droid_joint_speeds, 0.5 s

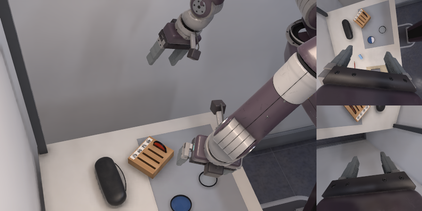R joints 8 16 19 124 47 -9 26, 447 -272 279, 43 -18 -88, 90 17 40, 64. L joints 0 27 9 107 39 40 36, 457 101 306, 6 -41 -91, -92 34 -20, 94. Torso joints 833. Camera 725 659 1184, -18 -64 -75, -97 26 1

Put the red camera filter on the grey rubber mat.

[0.17, -0.37, 1.06, -0.92, 0.47, 0.71, -0.17, 0.32, 0.00, 0.00, 0.00, 0.00, 0.00, 0.00, 0.00, 0.00, 0.000]
